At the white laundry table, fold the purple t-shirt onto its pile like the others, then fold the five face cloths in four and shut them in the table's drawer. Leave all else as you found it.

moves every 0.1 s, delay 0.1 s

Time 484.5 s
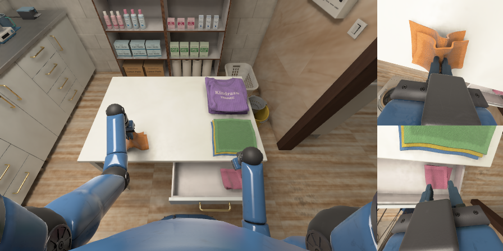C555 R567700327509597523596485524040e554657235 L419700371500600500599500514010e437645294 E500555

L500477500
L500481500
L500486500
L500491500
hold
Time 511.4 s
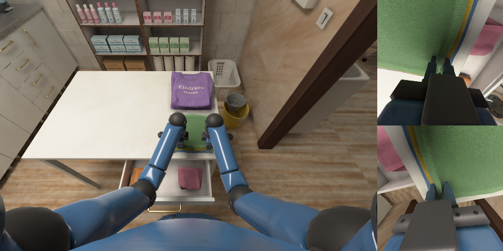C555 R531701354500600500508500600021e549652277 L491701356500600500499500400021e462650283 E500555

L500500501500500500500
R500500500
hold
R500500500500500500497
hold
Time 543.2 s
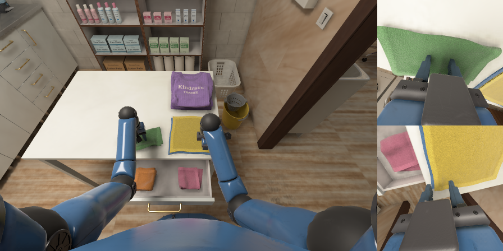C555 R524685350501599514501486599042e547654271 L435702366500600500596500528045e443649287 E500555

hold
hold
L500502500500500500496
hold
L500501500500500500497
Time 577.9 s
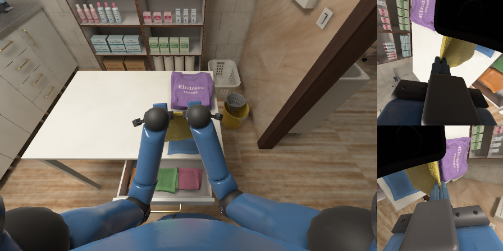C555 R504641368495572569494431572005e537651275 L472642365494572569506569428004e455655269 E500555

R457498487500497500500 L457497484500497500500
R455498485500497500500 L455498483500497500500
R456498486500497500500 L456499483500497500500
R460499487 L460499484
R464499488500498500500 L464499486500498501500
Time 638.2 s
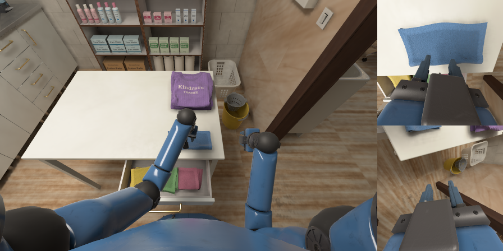C555 R570670349501583556501444583041e556658247 L502687361500599515598503479048e466648284 E500555

R510496500 L504507507494492499500
R510497500 L505507507494492499500
R509497500 L505508507494492499500
R508497500 L504510506494493499500
R507497500 L502510505496495500500
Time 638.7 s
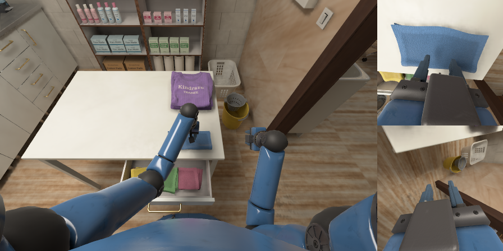C555 R575668350501583556501444583041e556658249 L505692364501600503600500494051e469643292 E500555

R505498500 L501509503498497500500
R503498500 L501510501
R502499500 L501512500
L500513500500500500500
R501499500 L500513500
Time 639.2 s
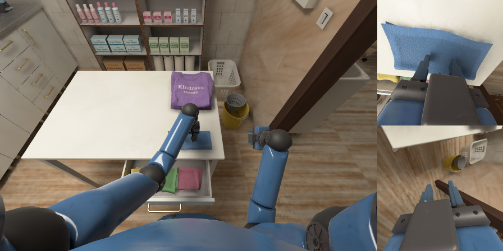C555 R578667350501583556501444583041e557658250 L505698365500600500600500498051e470642294 E500555

L500509500
L500506500
R500500499 L500503500500500500497
L500502500500500500496
L500502500500500500509
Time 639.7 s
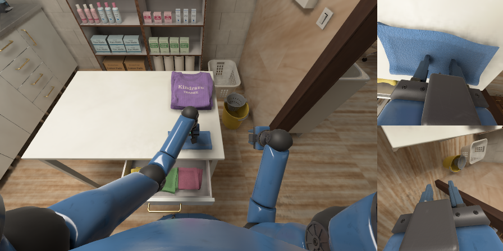C555 R578667350501583556501444583041e557658251 L505702366500600500600500499051e470642294 E500555

hold
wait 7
L500501500500500500494
hold
hold
hold
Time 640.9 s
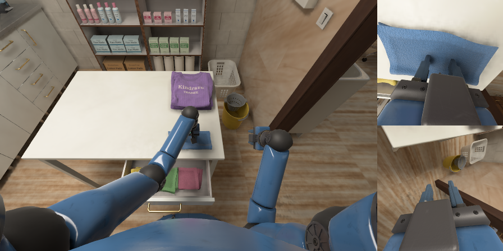C555 R578667350501583556501444583041e557658250 L505702366500600500600500499044e470642294 E500555

L499502499500500500494
hold
L500502499500500500497
hold
hold
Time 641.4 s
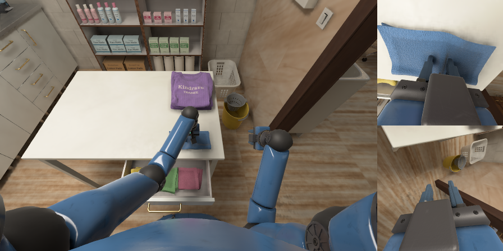C555 R578667350501583556501444583041e557658250 L505702366500600500600500499035e470642294 E500555

L499501499499500500496
hold
hold
L500502500500500500494
hold
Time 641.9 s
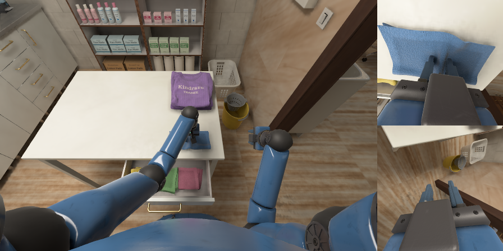C555 R578667350501583556501444583041e557658250 L505702366500600500600500499026e470642294 E500555

L500501499500500500497
hold
hold
L499502499500500500495
hold
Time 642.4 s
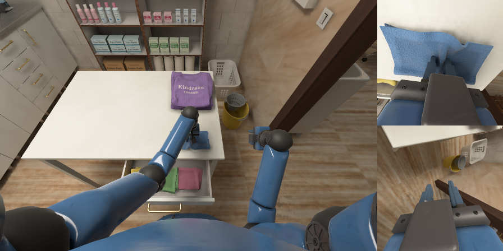C555 R578667350501583556501444583041e557658250 L505702366501600500600499499019e470642294 E500555

hold
L500502500499500500493
hold
hold
hold
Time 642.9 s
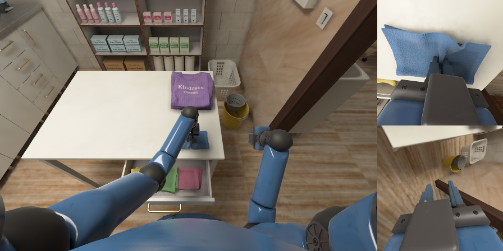C555 R578667350501583556501444583041e557658251 L505702366501600500600499499014e470642294 E500555

L499502499500500500494
hold
hold
hold
L499502500500500501495
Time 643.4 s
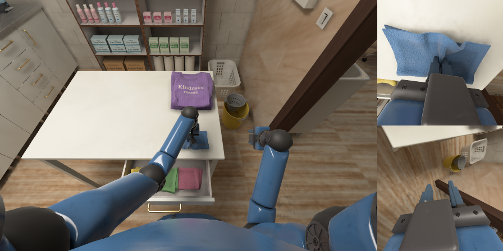C555 R578667350501583556501444583041e557658250 L505701366501600500600499498011e470642294 E500555

hold
L500502499500500500495
L500502499500500500495
L500502500500500500495
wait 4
L499502499
hold
hold
L500500499
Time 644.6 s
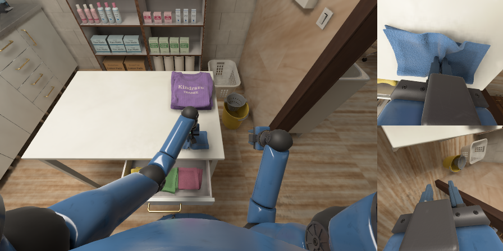C555 R578667350501583556501444583041e557658250 L505701366501600500600499498010e470642294 E500555

L500497499
L500492499501499499500
L500486500
L500482499502500499500
L501480499503500498500
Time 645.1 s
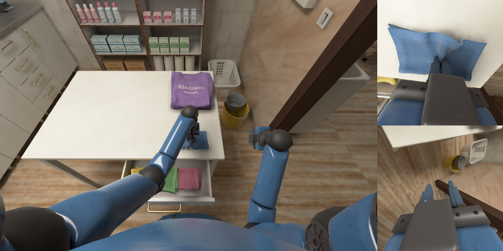C555 R578667350501583556501444583041e557658250 L505697365502600502600498499009e469643292 E500555

L501479499503500498500
L501478499503500498500
L501479499504500497500
L501480498504500497500
L502479496505500496500
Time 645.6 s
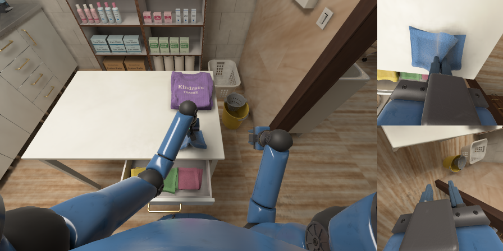C555 R578667350501583556501444583041e557658250 L506685365507599509600494498009e468645289 E500555

L505478494506500495500
L508478491506500494500
L510479488506500492500
L512483486506500491500
L514488485506501490500
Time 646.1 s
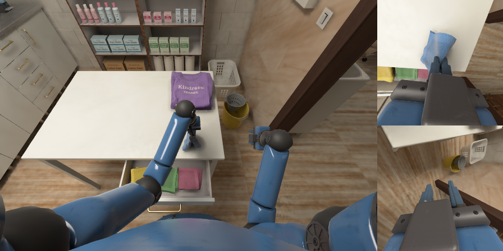C555 R578667350501583556501444583041e557658250 L510674360518596520598482497009e465649282 E500555

L515494484505501489500
L517499481504501489500
L521501478502501489500
L523500476500502488500
L525500474499502487500
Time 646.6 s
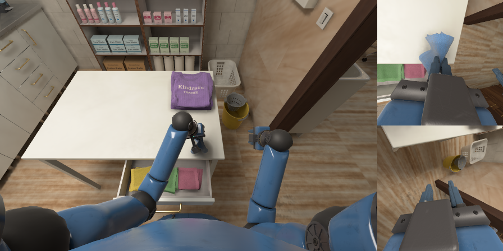C555 R578667350501583556501444583041e557658250 L519672349537589526593464494009e461654271 E500555

L526501473498502486500
L526501473496503487500
L525501474494503488500
L523501475494503489500
L521502477494503490500
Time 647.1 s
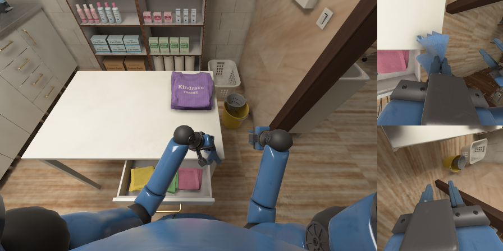C555 R578667350501583556501444583041e557658250 L533672335557580517582443493009e458656263 E500555

L518505478493503491500
L517509479493503491500
L516514480493503492500
L514518481493503494500
L510519485495503495500
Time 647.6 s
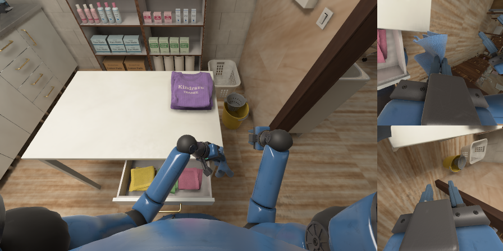C555 R578667350501583556501444583041e557658250 L543678323569572504572431497009e456657259 E500555

L507519490497502497500
L502519495498501498500
L498519499499500499500
L497516500
L497512500
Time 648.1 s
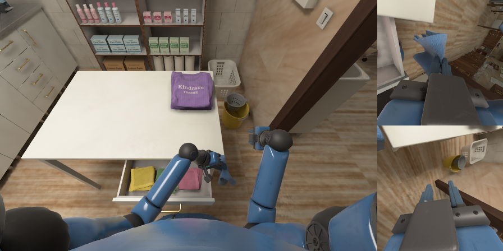C555 R578667350501583556501444583041e557658250 L544688319572569499569428499009e454657257 E500555

L498506500
hold
hold
hold
hold
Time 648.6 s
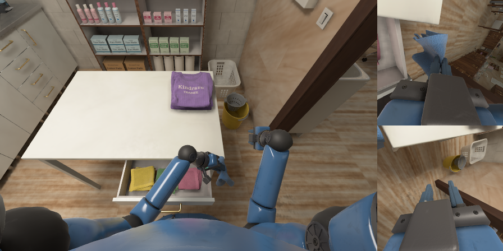C555 R578667350501583556501444583041e557658250 L544691319572569499569428499009e454657256 E500555

hold
hold
hold
L500500500
hold
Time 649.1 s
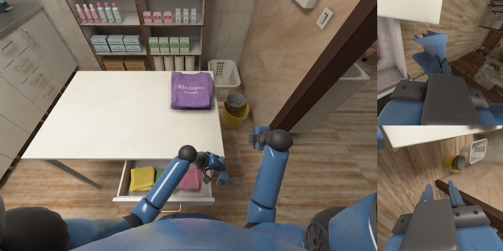C555 R578667350501583556501444583041e557658250 L544691319572569499569428499009e454657256 E500555

hold
hold
hold
hold
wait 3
L499504500
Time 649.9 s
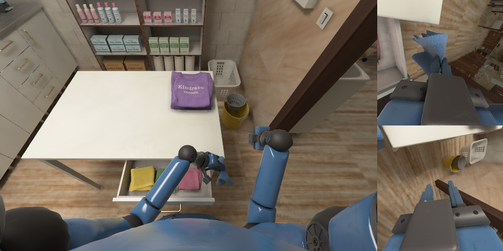C555 R578667350501583556501444583041e557658250 L544691319572569499569428499009e454657256 E500555

L498509500
L497512499
L495513499
L491510499
L486507499
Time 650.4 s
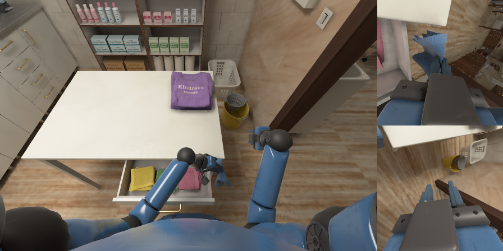C555 R578667350501583556501444583041e557658250 L541697319572569499569428499009e452657255 E500555

L481505500
L476504500
L474504500
L474505500
L476507500
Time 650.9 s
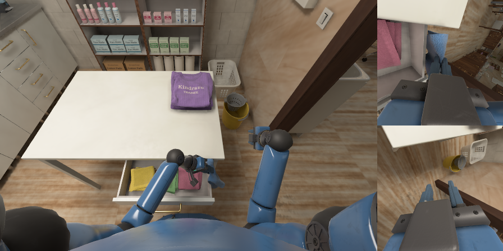C555 R578667350501583556501444583041e557658250 L528699319572569499569428499009e448658249 E500555

L477508500
L477509499
L477510499500500501500
L478511500
L478512500500500501500
